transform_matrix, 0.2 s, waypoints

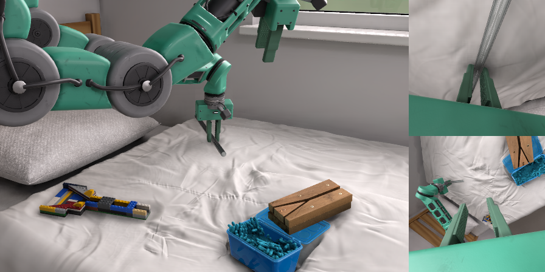R 491 -15 449, 5 42 -91, -12 -90 -42, 40. L 550 411 96, 2 10 -99, -98 18 0, 15. Base. Camera 53 -827 595, 33 88 -34, 94 -35 0
right matrix: 0.992 -0.118 0.054 0.491 -0.130 -0.897 0.421 -0.015 -0.001 -0.425 -0.905 0.449; gripper: 0.040
left matrix: -0.183 -0.983 0.020 0.550 -0.977 0.184 0.104 0.411 -0.106 -0.001 -0.994 0.096; gripper: 0.015
base: 0.000 0.000 0.000

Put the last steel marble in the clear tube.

right matrix: 0.992 -0.117 0.056 0.491 -0.130 -0.897 0.422 -0.015 0.001 -0.426 -0.905 0.449
left matrix: -0.183 -0.983 0.021 0.551 -0.977 0.184 0.106 0.411 -0.108 -0.001 -0.994 0.096; gripper: 0.030
